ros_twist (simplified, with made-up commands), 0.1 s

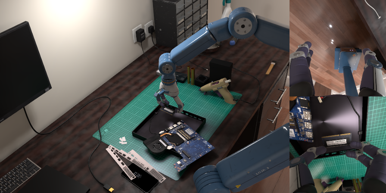R 634 -408 65, -1 -1 -100, 60 -80 0, 50, tips 0 -36 133, 12 36 132, -12 26 129. L 659 225 129, 0 0 -100, 0 -100 0, 126, tips 0 75 145, 12 -74 147, -12 -74 147. Camera 810 625 958, -5 -79 -61, -98 14 -10

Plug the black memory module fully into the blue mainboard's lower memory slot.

right_twist: {linear: {x: -0.089, y: 0.141, z: 0.114}, angular: {x: -0.16, y: 0.27, z: -0.39}}
right_gripper: {position: 0.035}
right_thumb: {thumb_x: 0.000, thumb_y: 0.000, thumb_z: 0.000}
right_index: {index_x: 0.000, index_y: 0.000, index_z: 0.000}
right_middle: {middle_x: 0.000, middle_y: 0.000, middle_z: 0.000}
left_twist: {linear: {x: 0.000, y: 0.000, z: 0.000}, angular: {x: 0.00, y: 0.00, z: 0.00}}
left_gripper: {position: 0.126}
left_thumb: {thumb_x: 0.000, thumb_y: 0.000, thumb_z: 0.000}
left_index: {index_x: 0.000, index_y: 0.000, index_z: 0.000}
left_middle: {middle_x: 0.000, middle_y: 0.000, middle_z: 0.000}
